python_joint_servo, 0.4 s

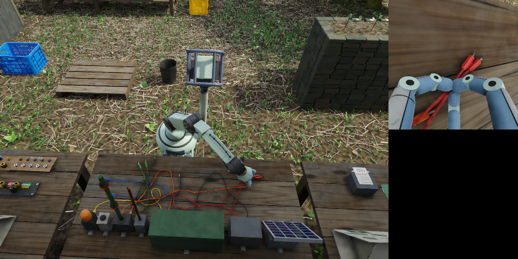R joints -41 33 59 23 71 -25, 433 495 30, -24 46 -86, 56 78 27, 1, tips 0 -9 133, 5 3 134, -9 6 133. Torso joints 26. Base. Camera 1263 189 1359, -67 -2 -74, -3 100 0
arm.servo_j([-0.707, 0.579, 1.034, 0.395, 1.243, -0.441])
arm.gripper.move(0.001)
arm.move_thumb(0.000, -0.009, 0.133)
arm.move_index(0.005, 0.003, 0.134)
arm.move_middle(-0.009, 0.006, 0.133)
torso.move(0.026)
base.move(0.000, 0.000, 0.000)

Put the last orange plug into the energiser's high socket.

arm.servo_j([-0.714, 0.571, 0.975, 0.386, 1.303, -0.408])
arm.gripper.move(0.000)
arm.move_thumb(0.000, -0.005, 0.131)
arm.move_index(-0.001, 0.000, 0.130)
arm.move_middle(-0.003, 0.002, 0.130)
